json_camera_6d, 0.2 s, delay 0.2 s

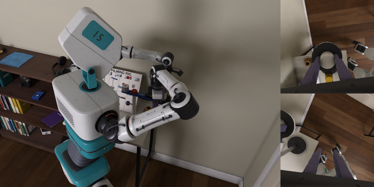R 77 99 1248, -4 79 61, -1 61 -79, 39. L 140 15 1423, -4 79 61, -31 57 -76, 44. Base. Camera 1929, 4 -79 -61
{"right": {"position": [0.077, 0.099, 1.248], "rotation": [0.999, 0.036, 0.018, -0.008, 0.612, -0.791], "gripper": 0.039}, "left": {"position": [0.140, 0.015, 1.423], "rotation": [0.949, 0.223, -0.224, -0.313, 0.573, -0.757], "gripper": 0.044}, "base": [0.000, 0.000, 0.000]}

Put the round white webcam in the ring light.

{"right": {"position": [0.077, 0.098, 1.248], "rotation": [0.999, 0.036, 0.018, -0.008, 0.612, -0.791], "gripper": 0.039}, "left": {"position": [0.140, 0.019, 1.426], "rotation": [0.949, 0.223, -0.224, -0.313, 0.573, -0.757], "gripper": 0.060}, "base": [0.000, 0.000, 0.000]}
